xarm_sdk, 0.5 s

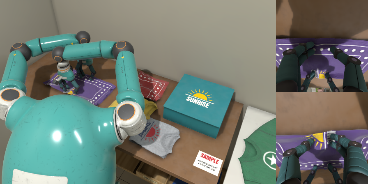R 414 147 18, 7 -1 -100, 33 94 2, 42, tips 0 -30 145, 12 30 146, -12 28 146. L 535 101 18, -7 5 -100, -34 -94 -2, 42, tips 0 30 146, 12 -29 147, -12 -28 147. Base. Camera -488 -357 897, 73 12 -68, 16 -99 0
right.set_servo_cartesian([414.0, 146.8, 17.5, 179.0, 4.0, 160.5])
right.set_gripper_position(284)
right.move_thumb(0.0, -30.3, 145.5)
right.move_index(11.5, 29.7, 146.2)
right.move_middle(-11.5, 28.1, 146.5)
left.set_servo_cartesian([535.4, 100.7, 18.3, -178.7, 4.6, -20.0])
left.set_gripper_position(282)
left.move_thumb(0.0, 30.4, 145.7)
left.move_index(11.5, -29.2, 146.7)
left.move_middle(-11.5, -27.7, 146.8)
base.move(0.0, 0.0, 0.0)

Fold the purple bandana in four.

right.set_servo_cartesian([414.6, 146.8, 14.5, 179.0, 4.0, 160.6])
right.set_gripper_position(178)
right.move_thumb(0.0, -21.7, 145.4)
right.move_index(11.5, 24.4, 146.2)
right.move_middle(-11.5, 18.5, 146.5)
left.set_servo_cartesian([535.6, 101.7, 14.3, -178.5, 4.9, -20.0])
left.set_gripper_position(162)
left.move_thumb(0.0, 21.7, 145.6)
left.move_index(11.5, -20.5, 146.6)
left.move_middle(-11.5, -16.8, 146.8)
